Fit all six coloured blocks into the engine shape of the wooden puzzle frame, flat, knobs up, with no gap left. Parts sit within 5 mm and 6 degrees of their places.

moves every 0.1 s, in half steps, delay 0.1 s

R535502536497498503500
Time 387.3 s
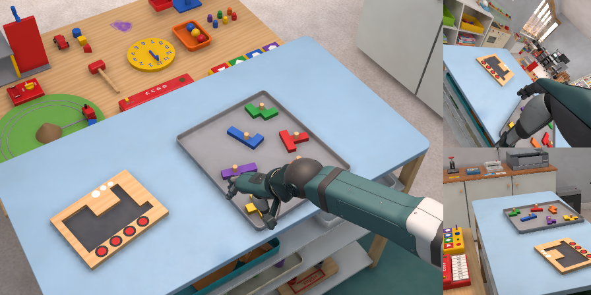C550 R519755423501600501428500569096t515488623i521606624m504606625e611684352

hold
Ri501500500
Ri502500500m501500500
Rm502500500
Rm502500500
hold
Ri501500500
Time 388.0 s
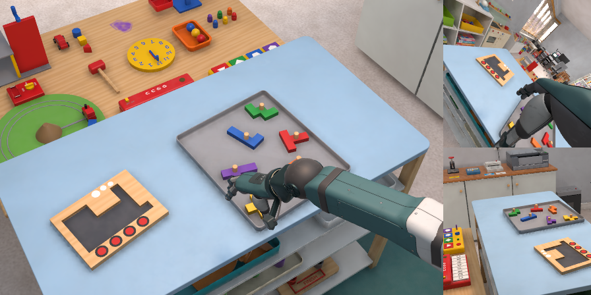C550 R519755423501600501428500569096t515488623i524605624m506606625e611684352

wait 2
B504500500
B515500500
B529500500
B542500500
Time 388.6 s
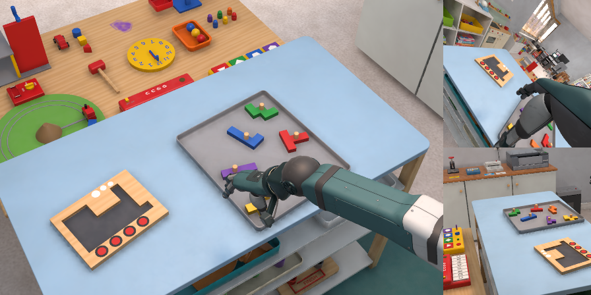C550 R517754425500600502428499569096t515488623i524605624m506606625e609684354

B551500499
B558500499
B561500499
B559500500
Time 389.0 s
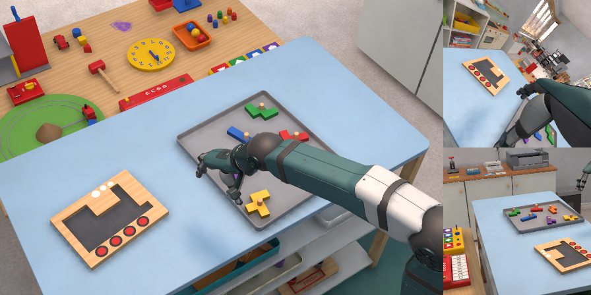C550 R500755441501600501428500569096t515488623i524605624m506606625e594684368

B554500500
B545500500
B534500499
B520500500
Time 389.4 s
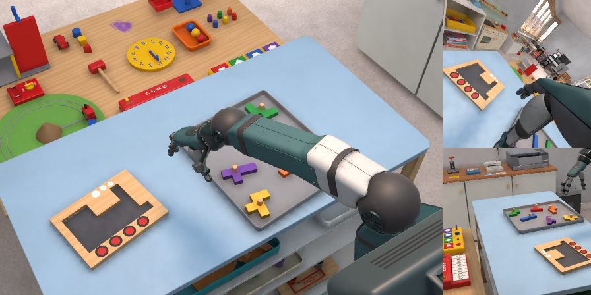C550 R484755457501600501428500569096t515488623i524605624m506606625e577684384

hold
hold
hold
hold
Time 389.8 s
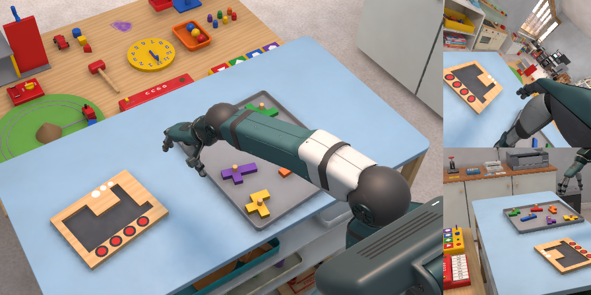C550 R482755459501600501428500569096t515488623i524605624m506606625e573684387

R555510547496500499500t500503501i500496501m500497500
R577516555493502493500t500505501i500495501
R593526564491502489500t500518504i499489503m500491501
R606534571489502485500t500505501i500497501m500496500
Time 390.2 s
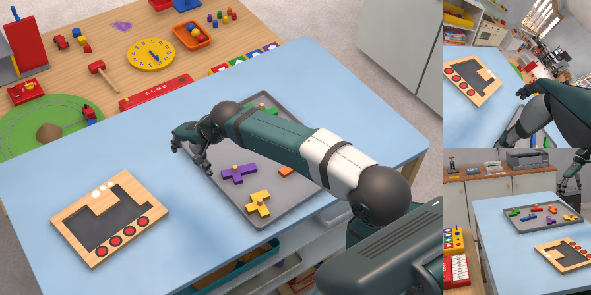C550 R488757461505600499430504571095t515492624i524601625m506603625e573684388

R620540576486504482500t500497500i500502500m500499500
R629546578485506484500
R632550578483506482500
R633552576482506484500
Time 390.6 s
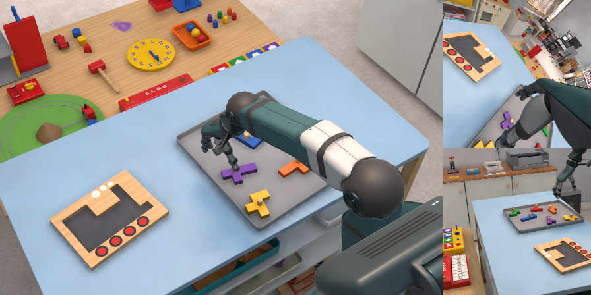C550 R506766470519598491435520574092t515493624i524601626m506601626e572684392

R632552575481504485500
R630552571479504487500
R625554567478506488500
R620556564478506491500
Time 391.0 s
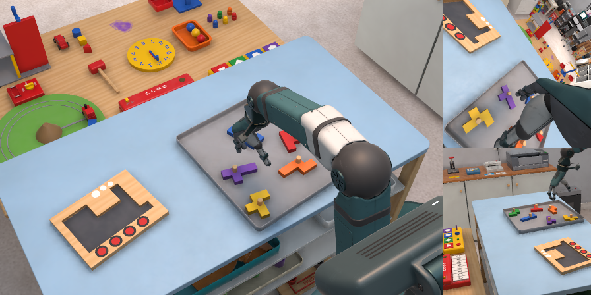C550 R527776480532592477443538573093t515493624i524601626m506601626e569686402

R611556562478504494500
R602554557479504497500
R590548549480504498500
R573542541483502501500
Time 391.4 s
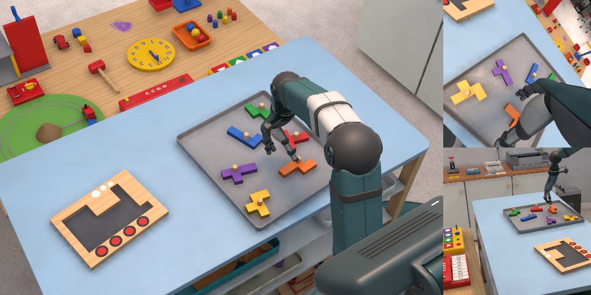C550 R546788490537584461450553568093t515493624i524601626m506601626e569692418

R554532532487502502500
R538524523490502502500
R521514513
R507506507
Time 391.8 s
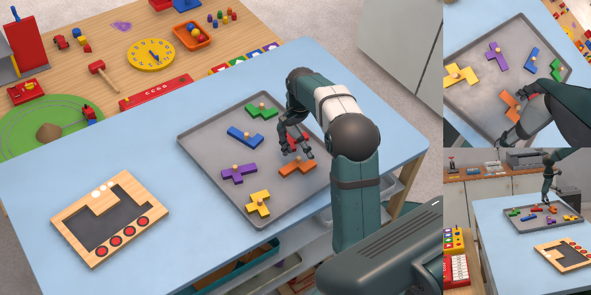C550 R557793496538580454452560564093t515493624i524601626m506601626e571698429

hold
hold
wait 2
R500504506
R502504507
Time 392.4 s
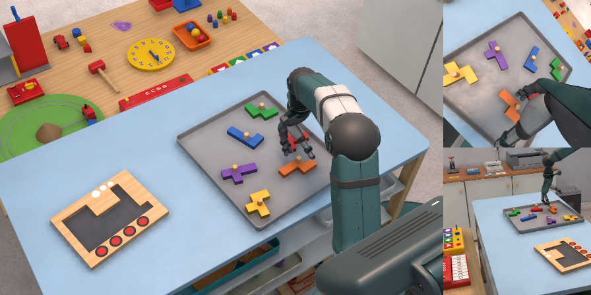C550 R557793496538580454452560565093t515493624i524601626m506601626e571698430

hold
hold
hold
R500524503
R499542504
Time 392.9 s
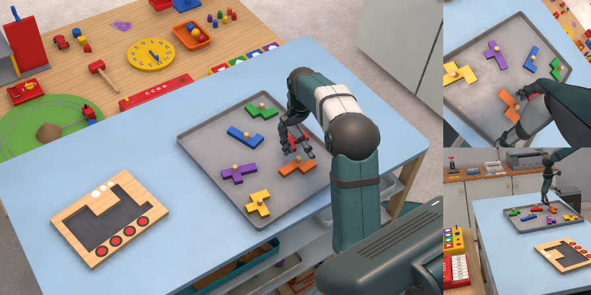C550 R557794496538580454452560565093t515493624i524601626m506601626e571698430

R499548504
R501542501499498504500
R507528495499494504500
R512514489499488504500
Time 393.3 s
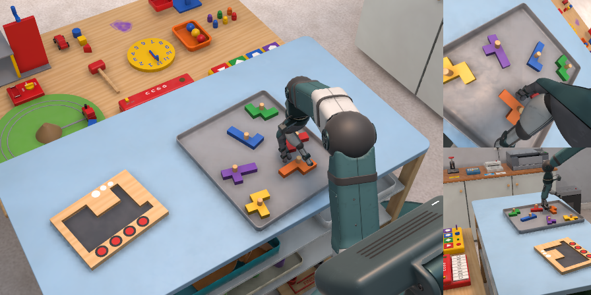C550 R557802496538580454452560564093t515493624i524601626m506601626e570701433

R518504483499476504500
R520502481499462504500
R523502480499452504500
R527502479499448504500
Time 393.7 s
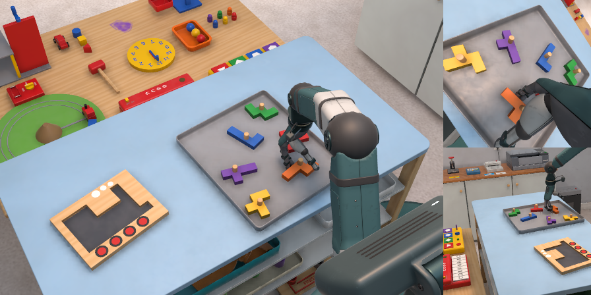C550 R560804492546580461442560554093t515493624i524601626m506601626e571699431

R531502480499446504500
R533502484499448504500
R531502490497456503500
R525502496497464503500
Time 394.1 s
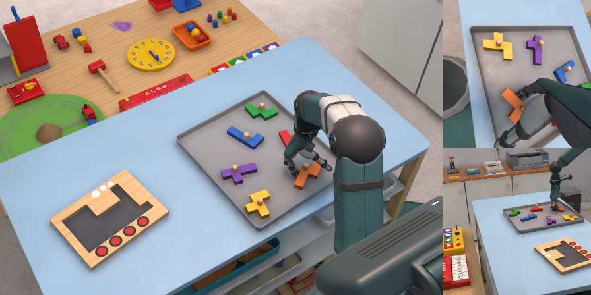C550 R567804488558579482426561528093t515493624i524601626m506601626e573696427

R520502499499472504500
R513502501499482504500
R501502501499492504500
R493502505
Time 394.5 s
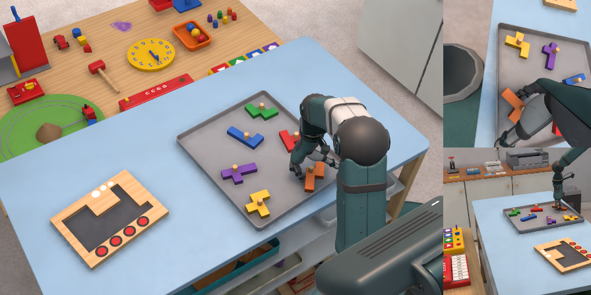C550 R571804487561579494422561511093t515493624i524601626m506601626e574695425

hold
R499502504
hold
hold
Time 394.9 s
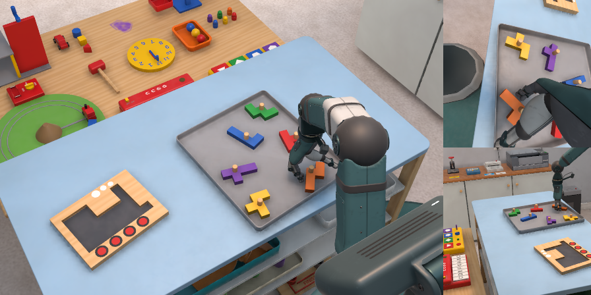C550 R570804488561579495422561510093t515493624i524601626m506601626e573695425

R500480503t500513500i500491499m500489499
R499456504499496504500
R496450504495486503500t500511500i500492499m500488500
R493460505487474502500t500511500i500489500m500488501
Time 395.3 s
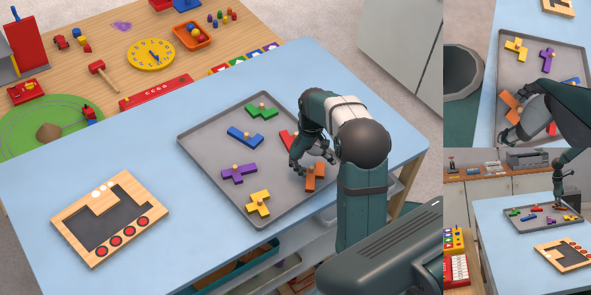C550 R569797488561579496421561508072t516504625i524592625m506591625e574693423

R493478507477452501500t500512500i500487500m500488500
R492496509469432504500t500511500i500488500m500488500
R492508512466424507500t500510500i500488500m500488500
R492512512465424512500t500509500i500489500m500495500
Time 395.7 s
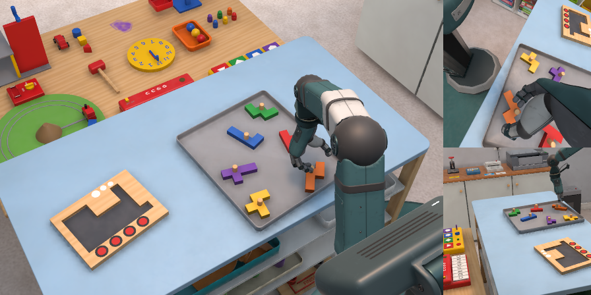C550 R569793489560580507427559466045t515517625i524578625m506576625e573695425

R493514510464426516500t500503500i500495500m500495500
R494516513463426520500t500503500i500497500
R495518514463428523500t500503499i500497499m500497499
R496520513465432527500t501512497i499493498m500494498
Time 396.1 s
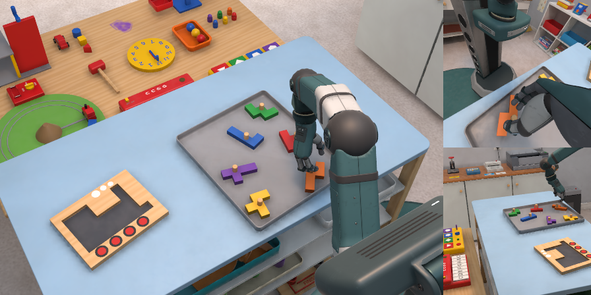C550 R568796492543589514455535418032t515523625i524570625m506569625e571702435

R499520513467442527500t500504499i500498499m500498499
R501520514472452526500t500508498i500497500m500496499
R502516513478464521500t499495501i501503501m500503501
R505512510485474516500
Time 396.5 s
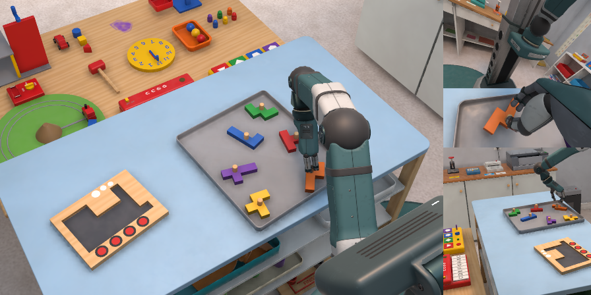C550 R567800493519598506488508401019t516531623i523565624m506565624e571710444

R507508507492486509500i500503501
hold
hold
hold
R506502505
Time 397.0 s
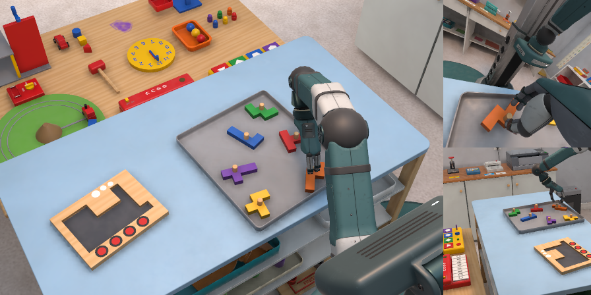C550 R567801493513599502496503400028t515525624i524569626m506569625e571713446

hold
R510502507
R510502507500500500500
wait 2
R506512505
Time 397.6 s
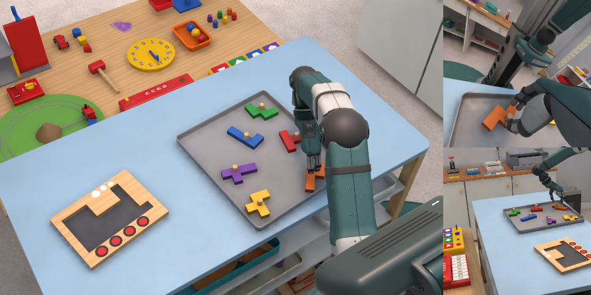C550 R567801494513599502496503400028t515525624i524568626m506569625e571713446

R504522504
R504526504
R506524503
R507516504
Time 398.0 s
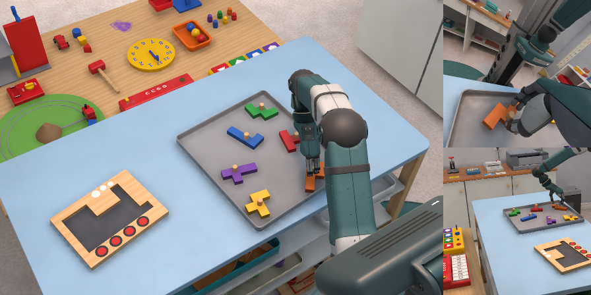C550 R567804494513599502496503400028t515525624i524568626m506569625e571714447

R506508505
hold
hold
R506506505t500504501i500494500m500496501
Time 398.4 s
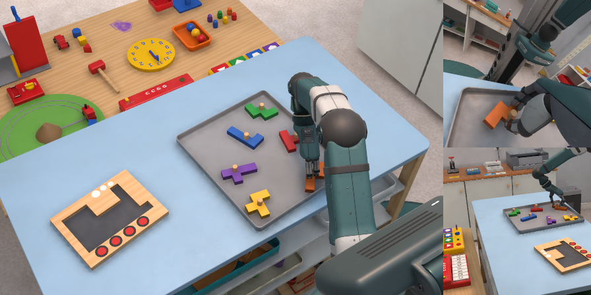C550 R567806493513599502496503400028t515525624i524568626m506569625e571715448

R504508504
R504508504t500504500i500494500m500495500
R507506504t500505500i500494500m500494500
R507506504t500505500i500494500m500494500
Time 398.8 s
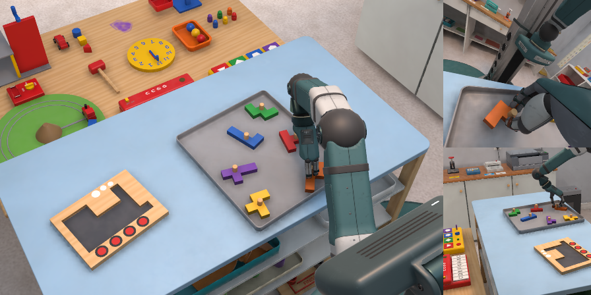C550 R567807493513599502496503400019t515529625i524562626m506564626e571715448

Rt500505500i500494500m500494500
Rt500505500i500494500m500494500
Rt500500499i500493499m500499499
Rt500504499i499497499m500499499
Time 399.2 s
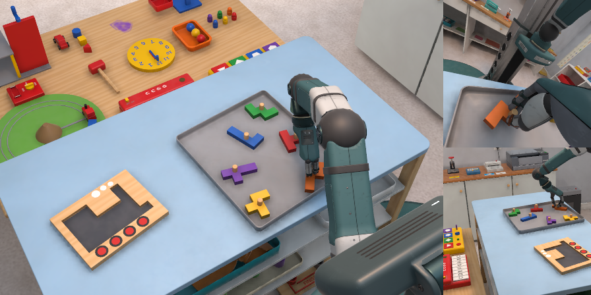C550 R567808493513599502496503400009t515533625i524556626m506557626e571715448

Rt501509497i499497498m500498498
R506502505t502512497m500496498
Rt501508498m500497499
Ri499496499
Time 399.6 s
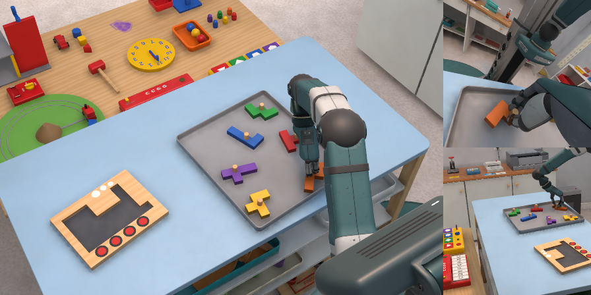C550 R567808493513599502496503400007t515535624i524555626m506558625e571715448

hold
hold
R506478505
R504454504501500499500
R492442500505504494500
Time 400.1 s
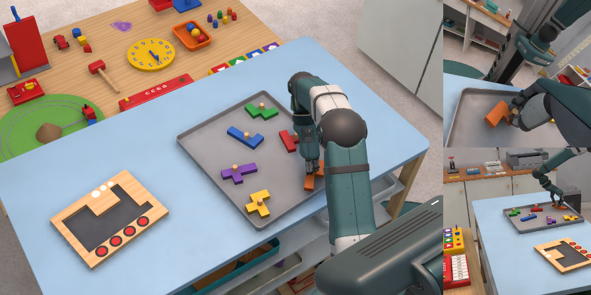C550 R567804493513599502496503400007t515535624i524555626m506558625e571714448

R470442497512512487500
R430454488526526475500
R397470480538538467500
R380478475544548469500
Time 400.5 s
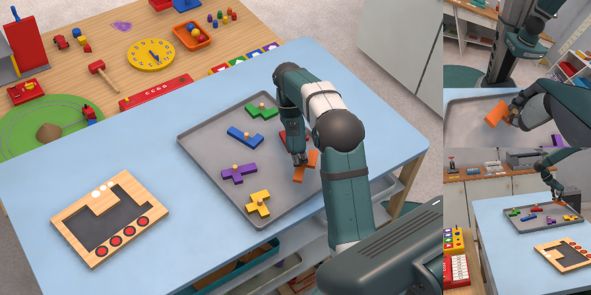C550 R555793491528595514484519403007t515535624i524555626m506558625e567707440

R380482475544552478500t501509498i499495498m500496498
R377486475543554488500t501510497m500495498
R373490474544556496500i498494498
R373494474540560504500
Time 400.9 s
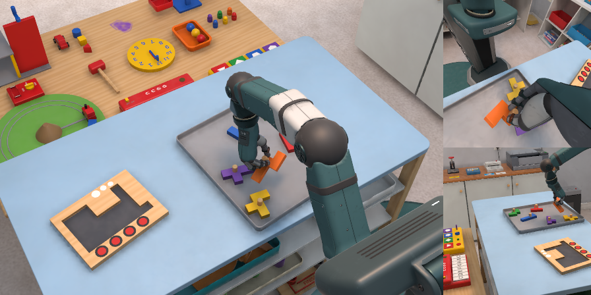C550 R529788486551582527456552427006t515535624i524555626m507558625e556700428

R377498475535562512500
R380500481532560521500
R384504485527560527500
R389508489523560531500
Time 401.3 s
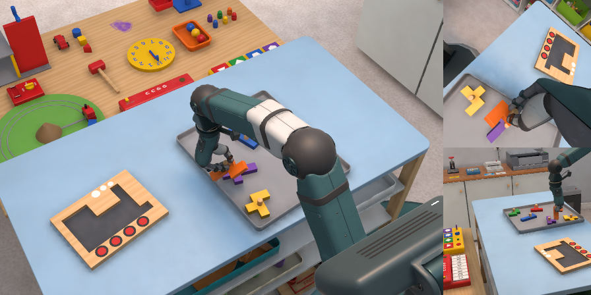C550 R503787481557578525428562470006t515535624i524555626m507558625e550698421

R392512494518560537500
R394514499514558542500
R395516500508556545500
R400516501504554547500
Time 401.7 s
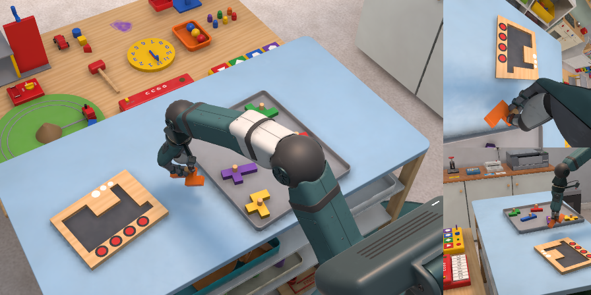C550 R477790477546588514411544515006t515535624i524555626m507558625e544698417

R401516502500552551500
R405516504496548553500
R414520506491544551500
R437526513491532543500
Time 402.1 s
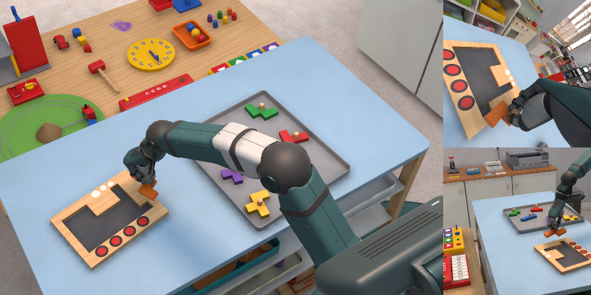C550 R451793472517599502415513551006t515535624i524555626m507558625e538701415

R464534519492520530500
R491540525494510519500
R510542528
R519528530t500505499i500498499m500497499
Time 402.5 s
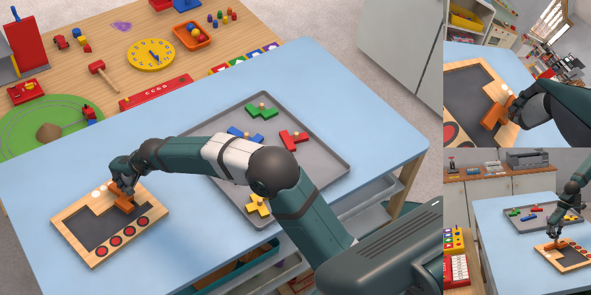C550 R440800469499600498422501563000t516541622i523551625m506554624e533704415

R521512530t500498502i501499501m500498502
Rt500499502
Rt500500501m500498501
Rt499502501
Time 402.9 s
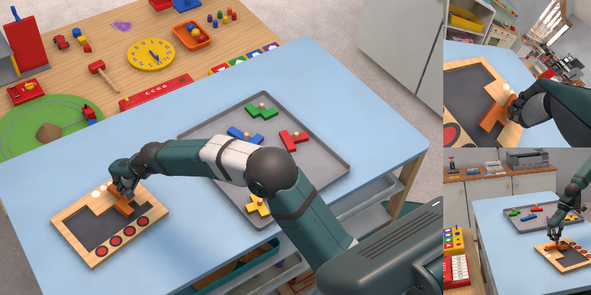C550 R439801469499600498422500563000t516541624i524551626m506552626e532705415

Rt500501500i499498499m500498499
R524506533t499499500i500500499m500501500
R524502533t499491500i501508500m500509500
R526496534499496501500t499485500i501510500m500515500
R527490533501492501500t500486500i500515500m500515500
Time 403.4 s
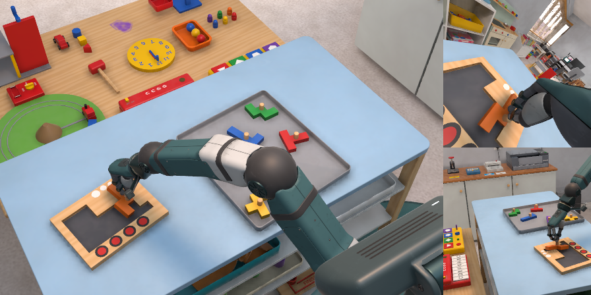C550 R439801469499600498422500563000t515539624i524553625m506554625e532705415

R527490533503490503500i499511500
R527494533503490503500
R529496531501492501500i500503500
R527498530501492501500
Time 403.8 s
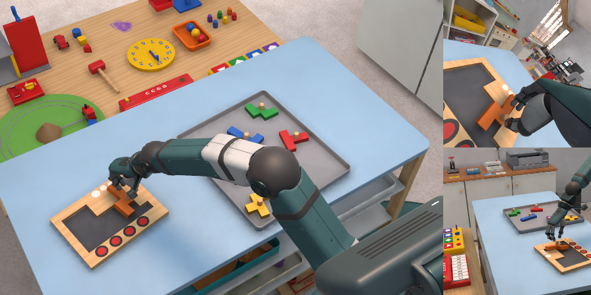C550 R440799469499600502419498559027t515526624i524567625m507568625e533704414

hold
hold
R516502527491496495500
R508504524487496488500
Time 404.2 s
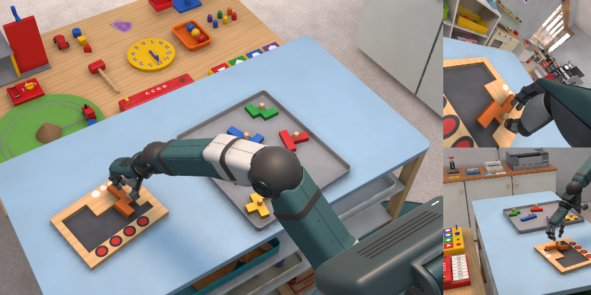C550 R441799469499600504418497557028t515525624i524569625m507569625e534703414

R502506518482494484500
R498506514482494481500
R495508512482494481500
R495512509482494481500
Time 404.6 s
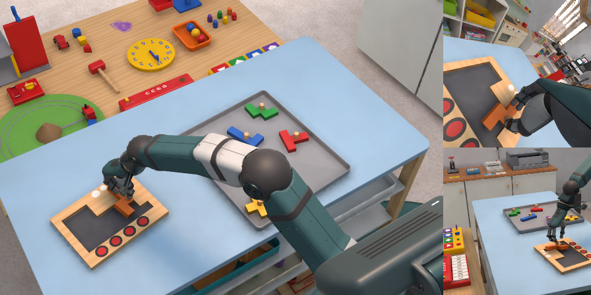C550 R438799466512599495418513555028t515525624i524569625m507569625e529708416

R499512510484494485500
R502508513485496489500
R507504517
hold
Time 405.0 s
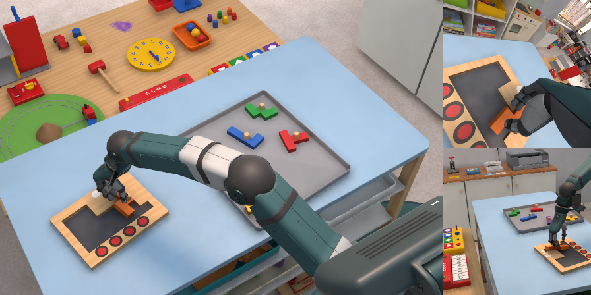C550 R434801463526596487419529551028t515525624i524569625m507569625e522716418

R514502520495498503500
hold
hold
R515512522
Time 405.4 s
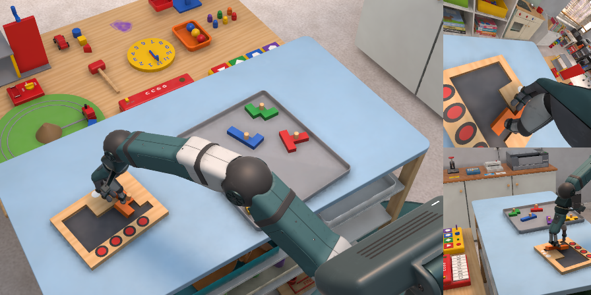C550 R434801463527595486420530551028t515525624i524569625m507569625e521716418

R517522520
R514524520
R515520522
R517514526
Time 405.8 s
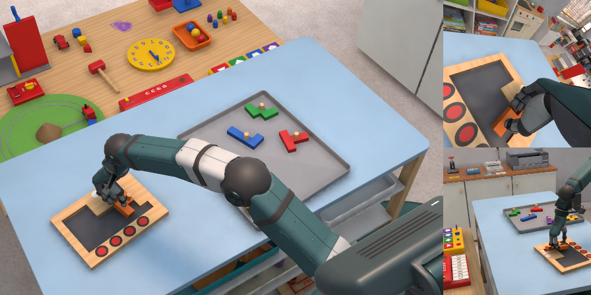C550 R434805463527595486420530551028t515525624i524569625m507569625e521717419

R518508527
R519504530495500503500
R519502530
R517502529
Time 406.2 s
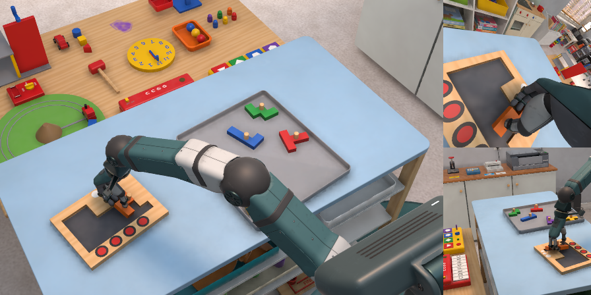C550 R435806464527595486420530552028t515525624i524569625m507569625e520718419

R518502527
R518502527496500504500
R517502526
hold
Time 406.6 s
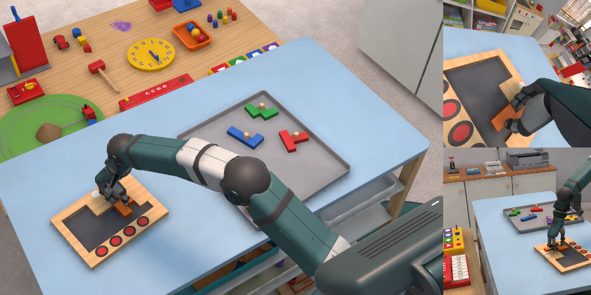C550 R435807465526595486420530552028t515525624i524569625m507569625e521718420

hold
R524502530501498511500
R533500535508500521500
R539500538511500526500
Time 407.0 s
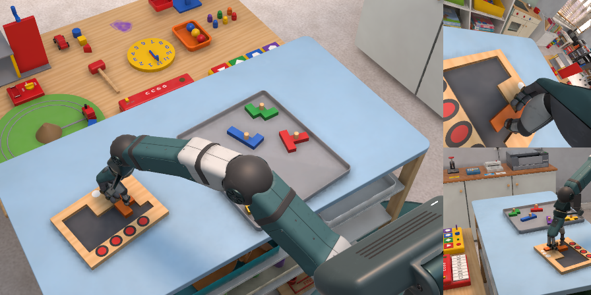C550 R436807466522597489419525553028t515525624i524569625m507569625e522717420

R539502540513500528500
R533502541510500525500
R531502541505500518500m499500500
R523502540502498510500m499500500
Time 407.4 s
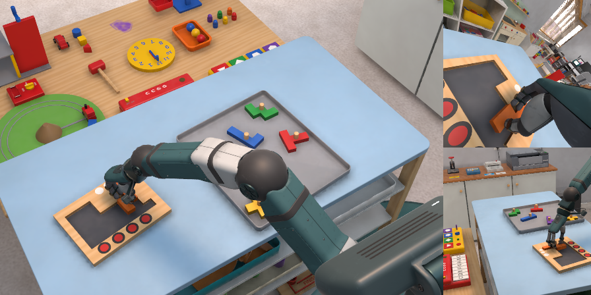C550 R438806468506600499418505557028t515525624i524569625m507569625e528709417

R521504540
R519504539497498503500
hold
hold
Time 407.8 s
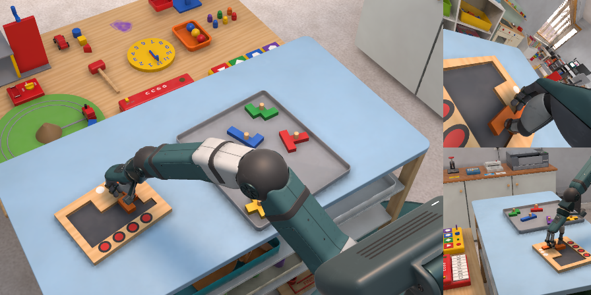C550 R437807469503600501418502557028t515525624i524569625m506569625e528709417

R523502534m499500500
hold
Rm501500500
R521496530m501500500
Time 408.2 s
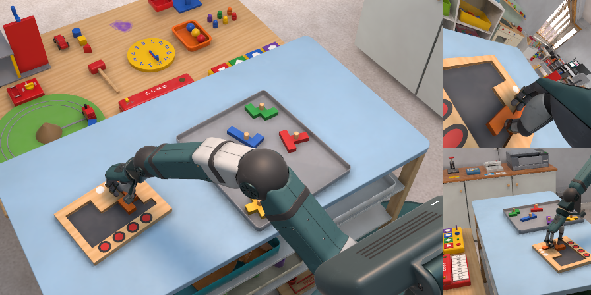C550 R437807470503600501418502557028t515525624i524569625m506569625e528709417

R523476529
R527456530
R545450543496502502500
R564458563496506502500
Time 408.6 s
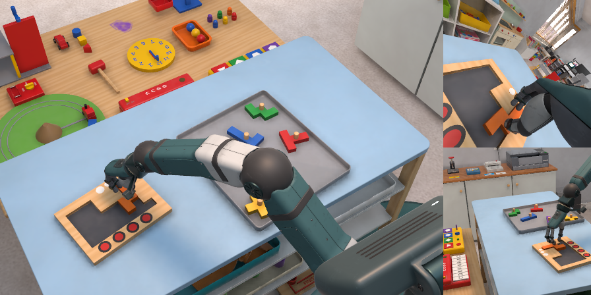C550 R438800470503600501418502557028t515525624i524569625m506569625e530707416

R591476587497512503500
R610494605497516503500
R621502614497518503500
R625504615499518501500
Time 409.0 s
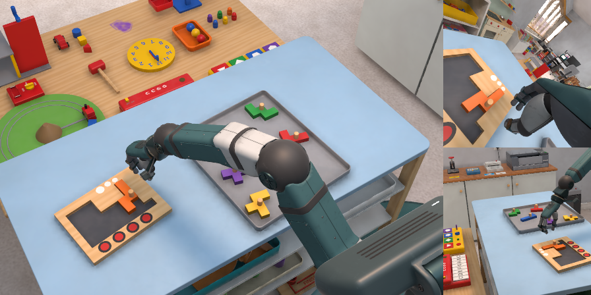C550 R453796482503600501425502567028t515525624i524569625m506569625e538702418

R628504615500518503500
R628504615500520503500
R629506613499520501500
R631508612499520501500
